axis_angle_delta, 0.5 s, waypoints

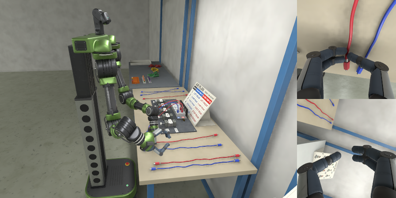R 407 -611 281, 97 18 -17, 8 42 91, 23, tips 0 -21 129, 12 20 131, -12 20 130. L 368 -293 18, -6 2 -100, 10 -99 -3, 1, tips 0 10 129, 12 -7 131, -12 -10 130. Base. Camera 229 -1274 804, 10 91 -40, 99 -11 0

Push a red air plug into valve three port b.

right position: 0.0 0.0 0.0; gripper: 2.4; thumb: 0.0 0.0 0.0; index: 0.0 0.0 0.0; middle: 0.0 0.0 0.0
left position: -0.1 0.1 1.8; rotation: 0.90 0.40 0.15 0.1; gripper: 0.0; thumb: 0.0 -0.4 -0.2; index: 0.0 0.3 -0.2; middle: 0.0 0.2 -0.1
base: 0.0 0.0 0.0
